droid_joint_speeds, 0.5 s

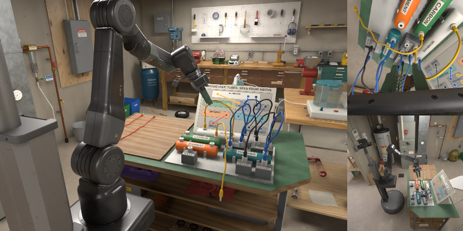R joints 6 24 87 -31 59 65, 551 -209 1152, 18 -46 -87, 85 51 -9, 27. Torso joints 496. Base. Camera -432 -467 1445, 86 37 -33, 39 -92 -2

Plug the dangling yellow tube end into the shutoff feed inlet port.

[0.52, -0.38, 0.31, 0.79, -0.10, -1.96, 0.76, 0.000, 0.000, 0.000, 0.000]
